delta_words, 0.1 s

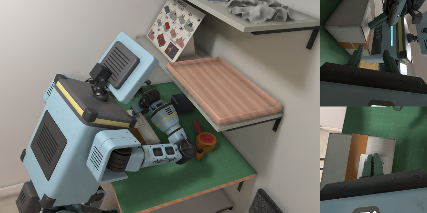R -75 898 1194, -40 81 42, 72 0 70, 3. L -105 872 1336, -9 14 -99, -27 -96 -12, 50. Base. Camera 1861, 4 58 82, 100 -7 0

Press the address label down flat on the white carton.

R right 4 up 29 near 9 tipaway 0 open 3 L right 0 B500500500
